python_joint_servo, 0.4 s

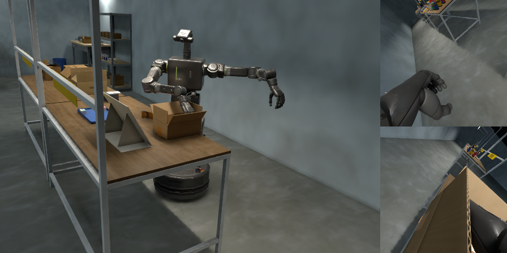R joints 76 3 -80 71 55 -58 26, 548 136 846, 0 0 -100, 72 70 0, 44, tips 15 13 124, 21 73 125, 4 72 125, -12 73 122, -27 70 109. L joints 51 92 -39 77 75 -68 28, 408 694 979, -6 -5 -100, -76 -64 7, 40, tips 15 -19 124, 21 -74 126, 4 -75 125, -13 -75 121, -27 -77 109. Torso joints 258. Base. Camera 2499 445 1491, -93 -15 -32, -17 98 5
right.servo_j([1.320, 0.050, -1.388, 1.239, 0.952, -1.016, 0.448])
right.gripper.move(0.044)
right.move_thumb(0.015, 0.013, 0.124)
right.move_index(0.021, 0.073, 0.125)
right.move_middle(0.004, 0.072, 0.125)
right.move_ring(-0.012, 0.073, 0.122)
right.move_little(-0.027, 0.070, 0.109)
left.servo_j([0.889, 1.600, -0.688, 1.344, 1.300, -1.188, 0.485])
left.gripper.move(0.040)
left.move_thumb(0.015, -0.019, 0.124)
left.move_index(0.021, -0.074, 0.126)
left.move_middle(0.004, -0.075, 0.125)
left.move_ring(-0.013, -0.075, 0.121)
left.move_little(-0.027, -0.077, 0.109)
torso.move(0.258)
base.move(0.000, 0.000, 0.000)

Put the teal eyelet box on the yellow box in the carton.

right.servo_j([1.375, 0.056, -1.348, 1.275, 0.990, -1.086, 0.450])
right.gripper.move(0.063)
right.move_thumb(0.015, 0.007, 0.124)
right.move_index(0.021, 0.085, 0.125)
right.move_middle(0.004, 0.085, 0.125)
right.move_ring(-0.012, 0.086, 0.122)
right.move_little(-0.027, 0.086, 0.110)
left.servo_j([0.888, 1.601, -0.689, 1.345, 1.301, -1.188, 0.485])
left.move_ring(-0.013, -0.075, 0.122)
